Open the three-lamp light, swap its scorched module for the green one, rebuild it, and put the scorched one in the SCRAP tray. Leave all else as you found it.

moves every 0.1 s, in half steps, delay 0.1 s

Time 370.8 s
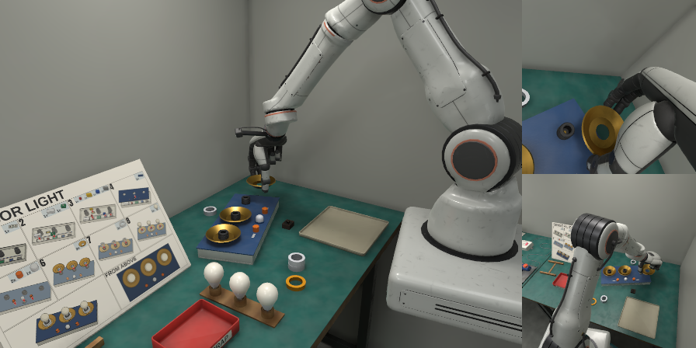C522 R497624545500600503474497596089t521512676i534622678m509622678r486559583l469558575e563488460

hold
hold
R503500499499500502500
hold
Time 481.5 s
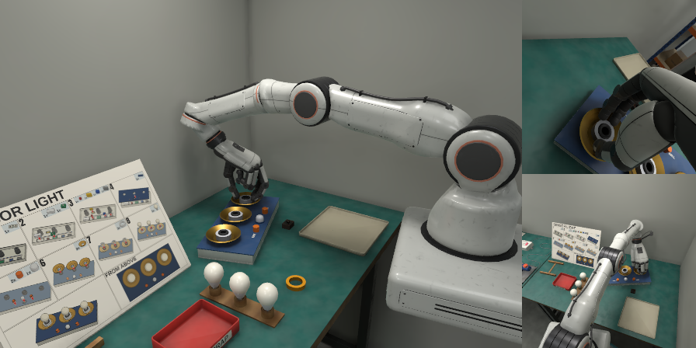C522 R485634540500600500600500492035t521537676i535592678m509595678r486559581l468559573e531546475

R501496498500456500500t500496500i500505500m500505499r500500501l501500501
R502496496500446500500i500506500r500499503l500500504
R501494498500438500500i500505500m500503500r500499508l500500505
R500496500502428501500l501498506
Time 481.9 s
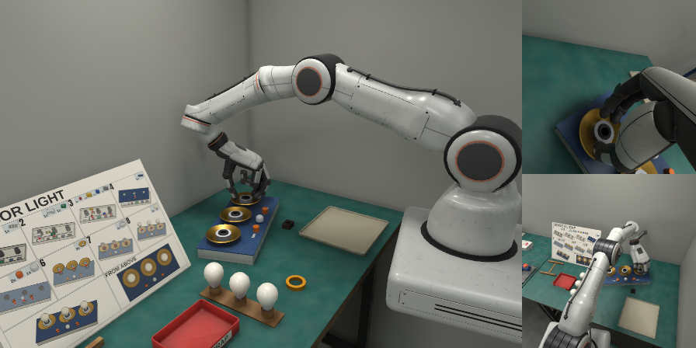C522 R485634540500600500597500525043t521534676i534597677m509600677r486558583l468558576e532533472

R501496498502422501500i499502501l501499504
R502496496502414501500r500500503
R501496498502408501500r500500503l500500502
R501496498502408501500t500499501r500500503l500500502
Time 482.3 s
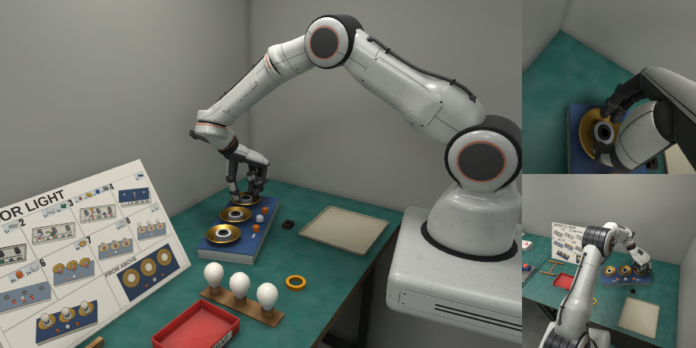C522 R485634540500600500564500577045t521534676i533599678m509600678r486557590l469557581e537513464

R501496498502408501500r500500503
R501496498502408501500i501501500l501499501
R502498496502408501500t500504500i501495500m500496500l501498502
R503498497499408502500t500506500m500495500
